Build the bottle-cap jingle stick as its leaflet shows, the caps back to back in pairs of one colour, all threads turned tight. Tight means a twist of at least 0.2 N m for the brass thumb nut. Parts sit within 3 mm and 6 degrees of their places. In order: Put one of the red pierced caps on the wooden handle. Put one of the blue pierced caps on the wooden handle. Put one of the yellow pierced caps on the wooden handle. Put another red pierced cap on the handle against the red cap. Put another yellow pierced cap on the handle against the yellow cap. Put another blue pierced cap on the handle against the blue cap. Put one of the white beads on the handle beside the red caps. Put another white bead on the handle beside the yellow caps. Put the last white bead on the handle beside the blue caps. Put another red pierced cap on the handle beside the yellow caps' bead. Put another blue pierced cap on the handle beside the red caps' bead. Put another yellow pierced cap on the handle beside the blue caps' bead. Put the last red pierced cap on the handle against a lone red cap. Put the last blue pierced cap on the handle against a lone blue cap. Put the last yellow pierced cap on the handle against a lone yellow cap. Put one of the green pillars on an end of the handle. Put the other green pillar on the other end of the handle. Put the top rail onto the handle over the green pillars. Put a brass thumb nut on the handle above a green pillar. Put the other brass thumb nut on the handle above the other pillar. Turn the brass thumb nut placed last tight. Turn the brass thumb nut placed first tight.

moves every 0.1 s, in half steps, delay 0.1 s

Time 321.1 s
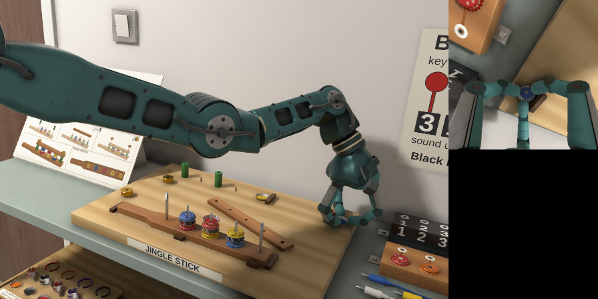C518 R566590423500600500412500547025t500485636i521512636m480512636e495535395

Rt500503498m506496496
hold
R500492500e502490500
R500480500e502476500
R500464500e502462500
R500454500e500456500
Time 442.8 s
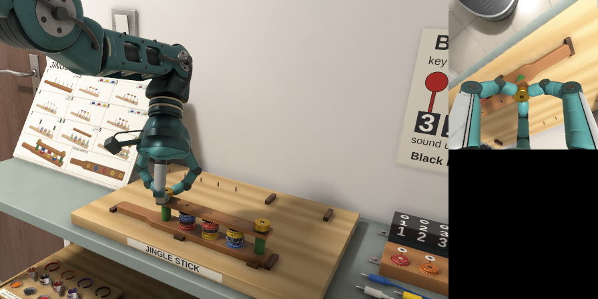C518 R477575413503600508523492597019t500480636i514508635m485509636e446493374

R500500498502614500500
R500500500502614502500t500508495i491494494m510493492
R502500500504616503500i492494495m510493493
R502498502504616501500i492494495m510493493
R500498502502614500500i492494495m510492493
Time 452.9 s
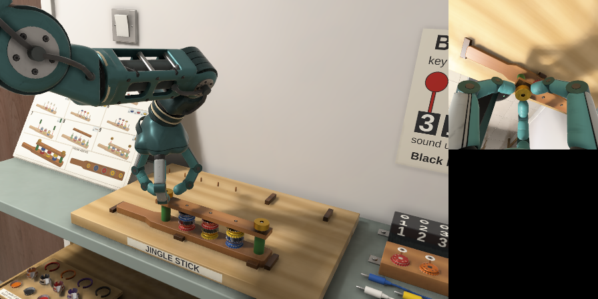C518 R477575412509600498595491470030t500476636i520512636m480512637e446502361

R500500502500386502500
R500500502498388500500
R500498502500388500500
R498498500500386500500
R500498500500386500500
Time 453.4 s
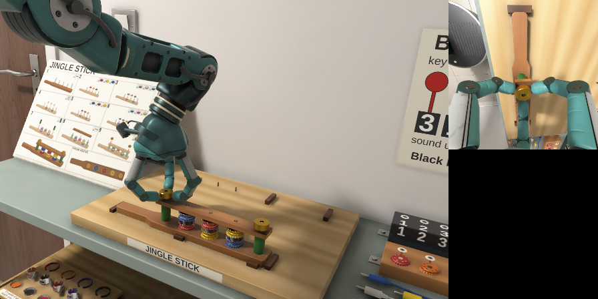C518 R477575412507600506574491567030t500477636i520512636m480512637e448492372

R500500502500386500500
R500500502500388500500
R498500500498388500500
R498500500498386498500
R498500500500386498500
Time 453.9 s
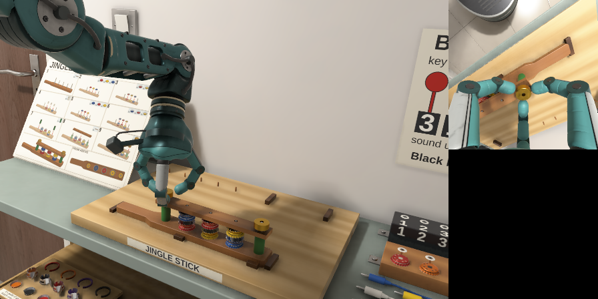C518 R477575413498600509481491598030t500477636i520512636m480512637e440499370

R498500498500386500500
R500500498500386500500
R500500500500386500500
R498500500500388498500
R498500498500388498500
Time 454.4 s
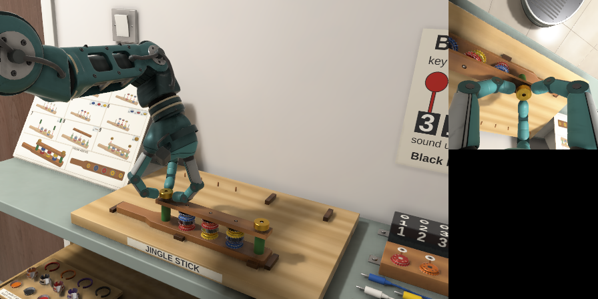C518 R477575412491600503406491533030t500477636i520512636m480512637e431510359

R498502498500388500500
R500500498500386500500
R502500498502394500500
R502500500502432498500
R502500500
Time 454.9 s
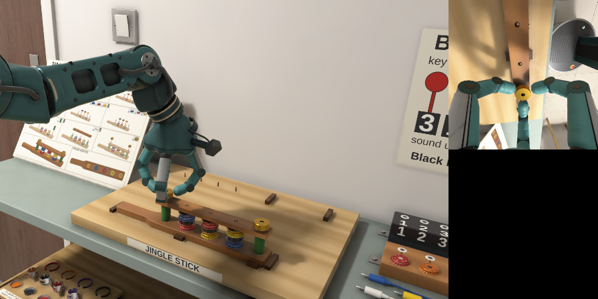C518 R477575412493600495420491441030t500477636i520512636m480512637e429515350

R500500500500496500500
hold
hold
R500500498500504500500t500503500i498499500m503498500
R500500498500514500500t500505500i496498500m505497500
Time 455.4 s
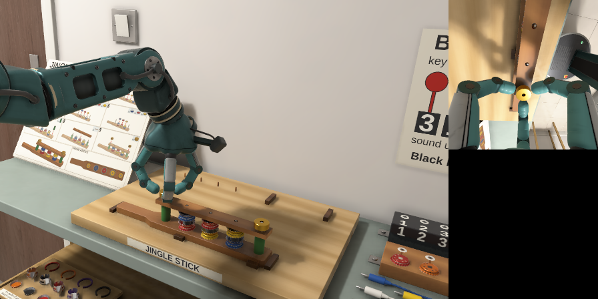C518 R477575412493600495423492437030t500477636i520512636m480512637e429515350

R500500498500548502500t500505500
R500500500498584502500t500504500i496498500m502499500
R500502500498604500500t500499500i496498500m500500499
R500502500500610498500i496498500
R500500500500614500500t500501499i498499499m504498498
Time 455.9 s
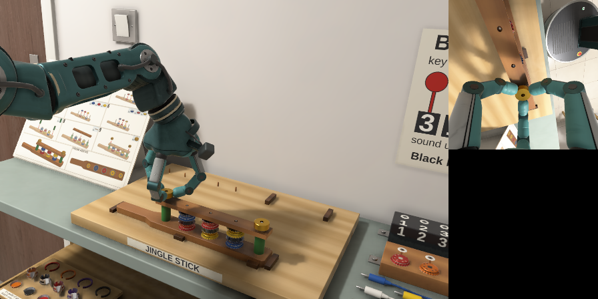C518 R477575412491600500401491494023t500480637i516509637m482510637e430512356

R500500502500614500500t500506497i495497496m509495495
R501500504500614500500t500509494i490494492m513492491
R500500502500614500500t500509494m513492491
R502498500500614502500t500508495
R502498500500612502500
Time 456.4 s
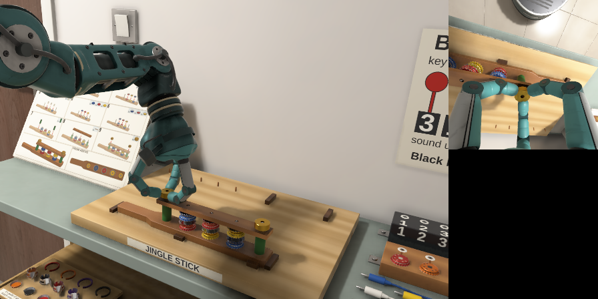C518 R477575412495600508444491583019t500482635i514508635m483510636e437502368

R502498500500614500500
R502498498500614500500
R502498500500614502500
R502498500500614502500
R502498498502614500500
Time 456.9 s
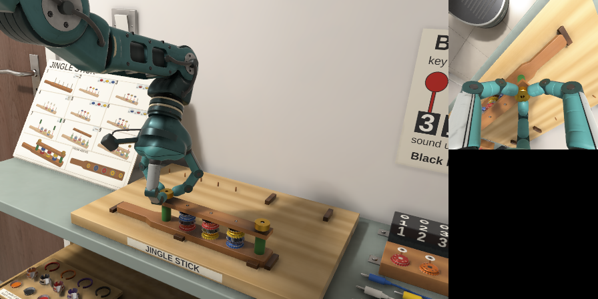C518 R477575412504600508543491590019t500482636i514508635m484510636e447491374

R502498498502614500500
R500500498502614500500
R502500500502614500500
R500500500502614500500
R500500500502614500500
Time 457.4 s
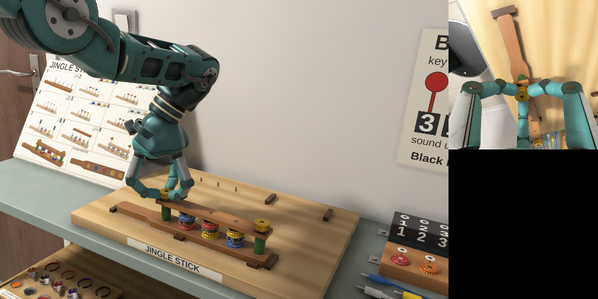C518 R477575412509600500599491510019t500482636i514508635m483510636e448499365

R500500500502616500500
R500500500502616500500
R498500500502614498500
R498500502502614498500
R498500502502616498500
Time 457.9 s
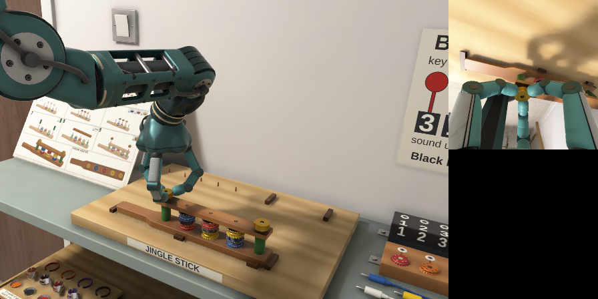C518 R477575412505600491559490420019t500482635i514508635m483510636e439510353

R500498502502614498500
R500498502503614496500
R499498504503606496500
R499498504503568496500
R499498504503526496500
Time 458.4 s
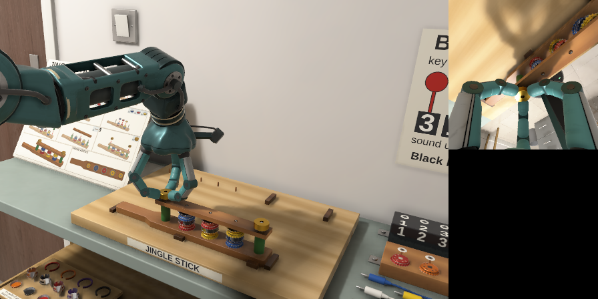C518 R477575411496600491466490406019t500482635i514508635m484509636e432514349

hold
Rt500507496m513493491
Rt500505497i493496495m510495493
R499498504502496498500t500502499i497499499m504498498
R497498504502486498500t500499500i501500500m499500500
R498498502500452500500t500499500
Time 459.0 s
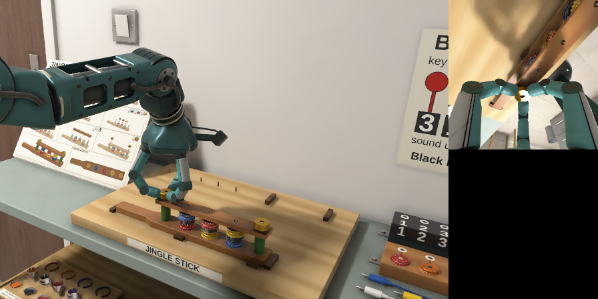C518 R477575412496600492463491407020t500481636i515509636m483510636e431515348

R498498502500416500500t500498500i501501500m498501500
R500500502500396498500t500498499i502501499
R502500502502388498500t500497499i503501499m497502499
R502500502502386500500t500497499m498501500
R502498502502386500500t500499500
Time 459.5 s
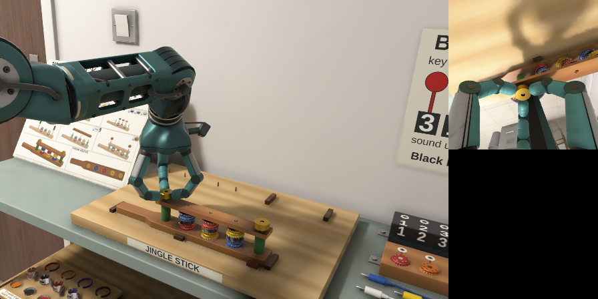C518 R477575412504600492542491410027t500478635i518511636m481511636e439510353

R502498500500386500500
R502498500500388500500t500500501i501501501
R500500502500388500500
R500500502500386500500
R500498500498386500500
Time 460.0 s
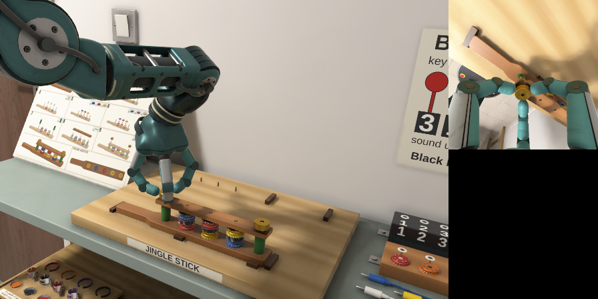C518 R477575412509600500599491490029t500477636i520511636m480512636e447500364

R500498500498386500500
R500500502500386500500
R500500502500386502500
R498498500500388500500
R498498502500388500500
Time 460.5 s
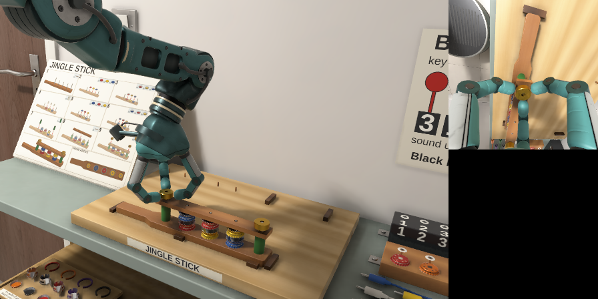C518 R477575412505600507558491581030t500477636i520511636m480512636e447492373

R498500500498388500500
R500500500500386498500
R498500500500386498500
R498500498500388500500
R500500500498388500500
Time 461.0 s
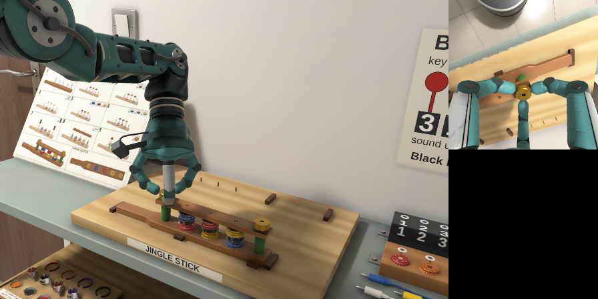C518 R477575413496600509461491592030t500477636i520511636m480512636e438502368

R500502498500386498500
R498500500500386498500
R498500500500386500500
R498500500500386500500
R500500498500388500500
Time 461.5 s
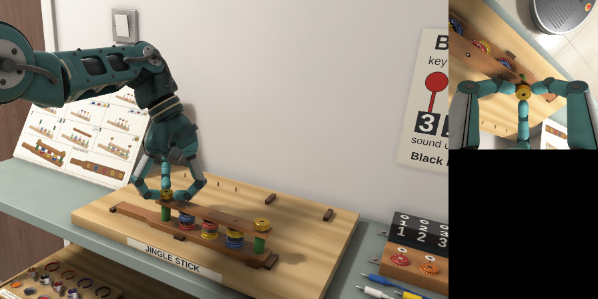C518 R477575412491600501401491513030t500477636i520511636m480512636e430511356

R500500498500388500500
R502500498502394498500
R502500498502432498500
hold
R500500500
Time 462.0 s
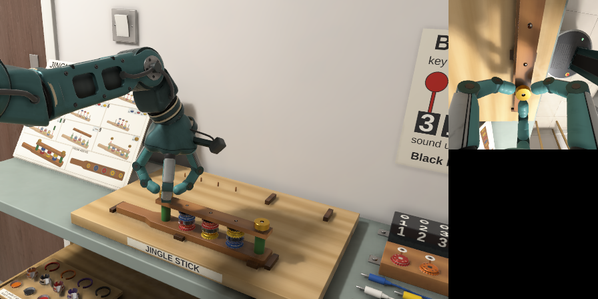C518 R477575412493600495423492437030t500477636i520511636m480512636e429515350

hold
Rt500503500i498499500m502499500
R500500500500504500500t500505500i496498500m504498500
R500500498500512500500
R498500498498546500500t500504500i496498500m504497500
R498500500498584502500t500498500i496498500m501500500
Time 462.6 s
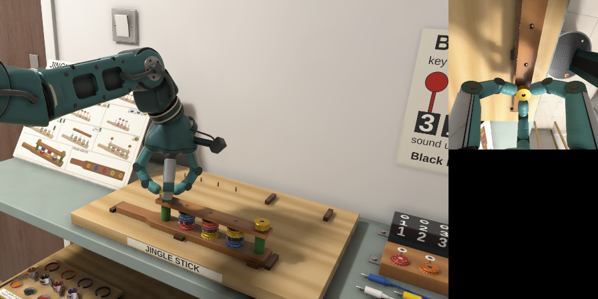C518 R477575412493600495418492443023t500481636i517510636m482510637e429514351

R500500502500606500500t500499500i499500500m501499499
R500500502500612500500t500503498i495497497m505497496
R500500502500614500500t500507496i491495493m510494493
R502500500500614500500t500509494i489493491m513493491
R502500500498614500500t500508495i490494492m512493492
